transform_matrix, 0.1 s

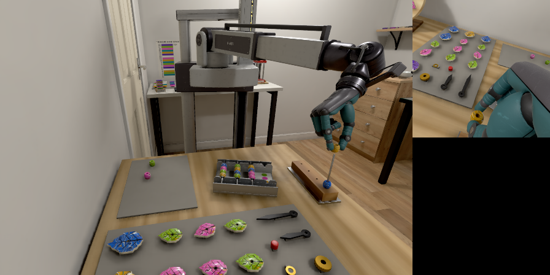R 785 272 149, 43 6 -90, 13 -99 0, 0, tips 15 34 122, 16 62 122, 7 33 70, -8 29 65, -17 31 57. Camera 1247 -14 372, -92 -3 -40, -2 100 -2
matrix: 0.895 0.135 0.425 0.785 0.122 -0.991 0.058 0.272 0.429 0.000 -0.903 0.149; gripper: 0.000; thumb: 0.015 0.034 0.122; index: 0.016 0.062 0.122; middle: 0.007 0.033 0.070; ring: -0.008 0.029 0.065; little: -0.017 0.031 0.057

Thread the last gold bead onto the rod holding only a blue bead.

matrix: 0.894 0.135 0.426 0.787 0.122 -0.991 0.058 0.272 0.430 0.000 -0.903 0.138; thumb: 0.016 0.044 0.118; index: 0.018 0.051 0.119; ring: -0.008 0.029 0.064; little: -0.016 0.030 0.058
